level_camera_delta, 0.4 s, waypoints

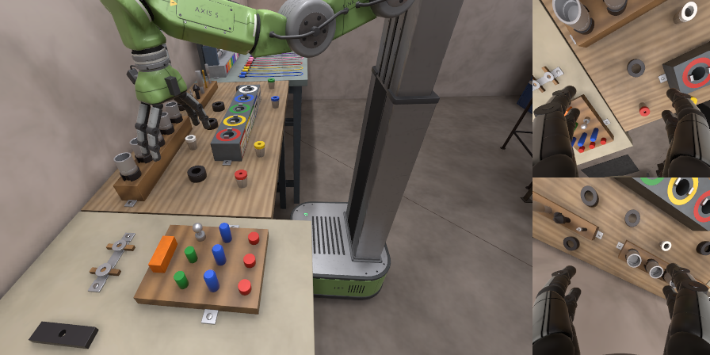R -341 210 834, -2 100 1, 39 1 -92, 126, tips 18 -72 147, 18 72 147, -18 72 147, -18 -72 147. L -218 282 500, 1 100 0, 56 -1 83, 126, tips 18 72 147, 18 -72 147, -18 -72 147, -18 72 147. Base. Camera 1304, -5 64 77, 100 7 0

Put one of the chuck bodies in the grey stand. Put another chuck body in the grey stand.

R495568426504419505470t500515500i500481500m500481500r500519500 L397519504500583501470t500485500i500519500m500519500r500481500 B500500500
